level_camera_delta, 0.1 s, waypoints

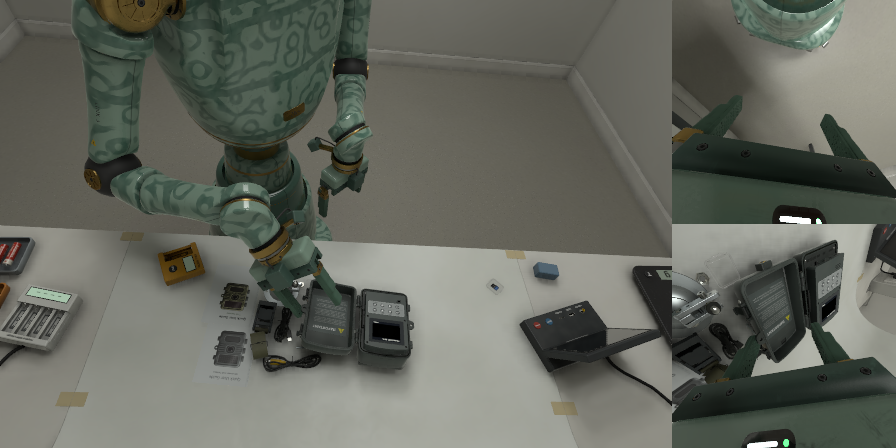R 22 648 303, 58 72 -39, 79 -61 3, 72. L 78 745 629, 0 100 0, 71 0 71, 110. Camera 1474, 7 80 59, 100 -9 0

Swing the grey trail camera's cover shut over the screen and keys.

R515470504501503515499 L501501500
